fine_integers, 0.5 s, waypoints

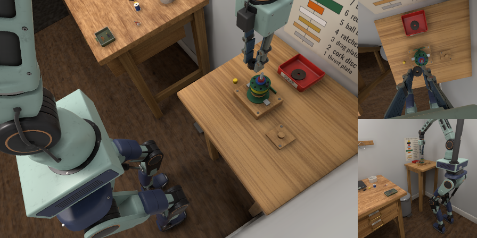R 537 -60 1004, -1 0 -100, 4 -100 0, 28. Base. Camera 246 -355 1479, 8 48 -87, 85 -49 -19
53690,-5958,100407,31366,619,-143,2837,0,0,0

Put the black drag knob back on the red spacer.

55217,-7923,98846,31303,2608,-51,1739,-14,-9,-1
